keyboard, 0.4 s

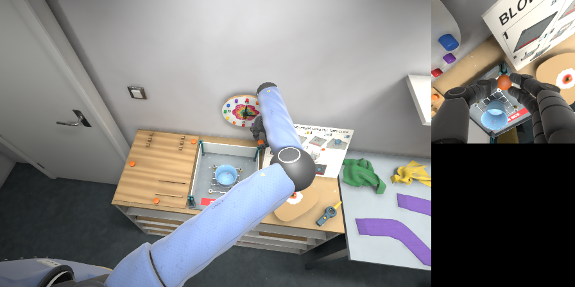R 229 1100 697, 0 100 -1, 69 -1 -73, 21, tips 0 -22 176, 15 21 178, -15 21 178. Base. Camera 1312, 0 85 53, 100 0 0

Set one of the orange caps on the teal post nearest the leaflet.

> a1 f3 x15
